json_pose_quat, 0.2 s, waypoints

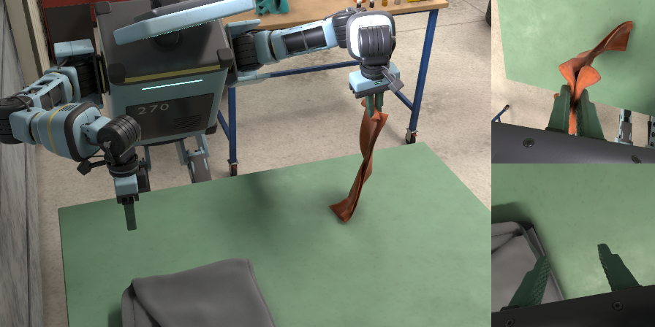R 598 -194 164, 9 -1 -100, -99 6 -9, 61. L 523 443 282, -10 18 -98, -8 -98 -17, 9. Base. Camera 1702 -267 1091, -77 24 -59, 30 95 0
{"right": {"position": [0.598, -0.194, 0.164], "rotation": [0.031, -0.683, 0.729, -0.034], "gripper": 0.061}, "left": {"position": [0.523, 0.443, 0.282], "rotation": [0.088, -0.994, 0.034, 0.055], "gripper": 0.009}, "base": [0.000, 0.000, 0.000]}

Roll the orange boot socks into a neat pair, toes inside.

{"left": {"position": [0.522, 0.457, 0.295], "rotation": [0.101, -0.993, 0.020, 0.056], "gripper": 0.007}}
